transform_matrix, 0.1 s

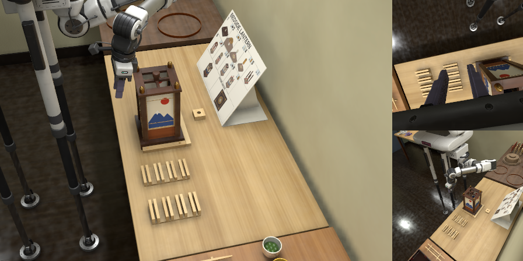R 346 -358 353, -20 -1 -98, -1 100 -1, 34. Base. Camera 294 -1493 1275, 18 69 -70, 97 -24 2
matrix: -0.979 -0.008 -0.204 0.346 -0.006 1.000 -0.011 -0.358 0.204 -0.010 -0.979 0.353; gripper: 0.034
base: 0.000 0.000 0.000

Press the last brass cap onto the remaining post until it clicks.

done
